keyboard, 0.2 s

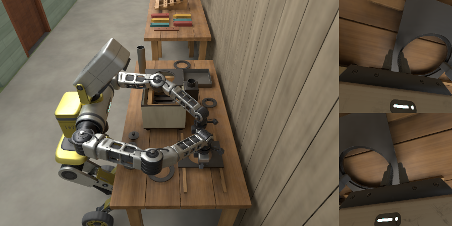R 157 1034 726, 0 100 -1, -1 -1 -100, 16. L 158 1034 885, 1 100 1, 1 1 -100, 17. Base. Camera 1065, 0 68 73, 100 1 0

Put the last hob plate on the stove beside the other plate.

R> a2 r8 w1 x16 L> a1 r9 w1 x17
